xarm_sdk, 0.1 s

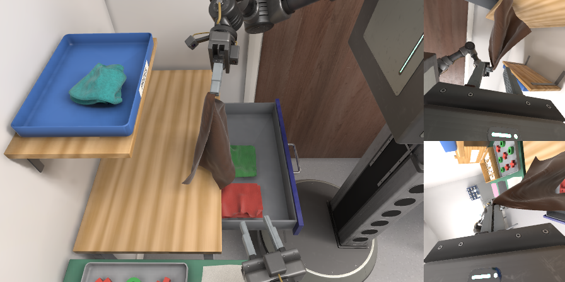R 491 16 1110, 13 90 -41, -5 -40 -91, 2. L 403 291 973, 26 -96 -9, 97 26 0, 42. Base. Camera 477 516 1557, 3 -61 -79, -100 -2 -2
right.set_servo_cartesian([491.2, 15.8, 1110.3, -114.1, -0.4, -8.0])
right.set_gripper_position(14)
left.set_servo_cartesian([402.7, 291.0, 973.4, 179.6, 85.0, 104.6])
left.set_gripper_position(324)
base.move(0.0, 0.0, 0.0)

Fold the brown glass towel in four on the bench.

right.set_servo_cartesian([490.3, 16.1, 1132.2, -114.0, -0.3, -8.0])
right.set_gripper_position(35)
left.set_servo_cartesian([402.7, 291.0, 972.8, 180.2, 84.9, 105.2])
base.move(-0.1, 0.0, 0.0)
